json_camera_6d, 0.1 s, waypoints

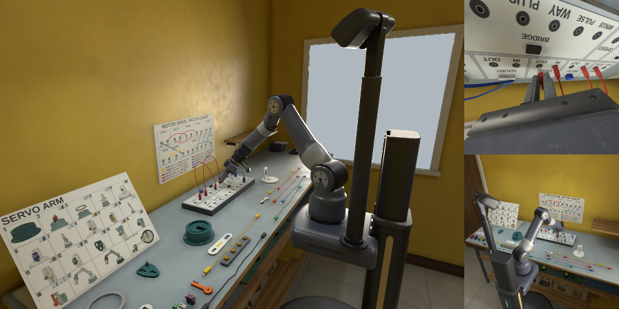R -58 140 1460, -58 78 21, 1 27 -96, 11. Base. Camera 606, -3 -96 -27
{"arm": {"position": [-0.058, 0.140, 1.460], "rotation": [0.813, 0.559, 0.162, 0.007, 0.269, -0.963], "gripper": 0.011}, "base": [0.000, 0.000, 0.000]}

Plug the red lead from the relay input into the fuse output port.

{"arm": {"position": [-0.062, 0.146, 1.461], "rotation": [0.808, 0.565, 0.166, 0.008, 0.271, -0.963], "gripper": 0.000}, "base": [0.000, 0.000, 0.000]}
